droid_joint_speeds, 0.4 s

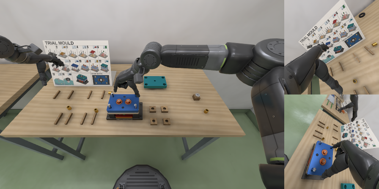R joints 104 21 -98 98 101 -47 1, 433 76 164, -1 2 -100, 26 97 1, 71, tips 15 -12 123, 15 105 124, 6 44 75, -10 40 66, -21 39 60. L joints 98 74 -83 93 79 -68 21, 520 441 204, 1 0 -100, -100 -1 -1, 96, tips 15 31 112, 21 -123 112, 4 -124 113, -13 -124 110, -29 -120 89. Torso joints 299. Base. Head 0 46. Camera 90 2 529, 67 0 -74, 0 -100 0

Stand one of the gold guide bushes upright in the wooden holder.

[0.00, -0.02, 0.00, -0.01, 0.00, 0.00, 0.01, 0.25, 0.000, 0.000, 0.000, 0.000, 0.000, 0.000, 0.000, 0.000, 0.000, 0.000, 0.000, 0.000, 0.000, 0.000, 0.000, -0.01, 0.01, 0.00, -0.01, 0.01, 0.01, -0.02, 0.00, 0.000, 0.000, 0.000, 0.000, 0.000, 0.000, 0.000, 0.000, 0.000, 0.000, 0.000, 0.000, 0.000, 0.000, 0.000, 0.000, 0.000, 0.018, 0.001, 0.00, 0.00]
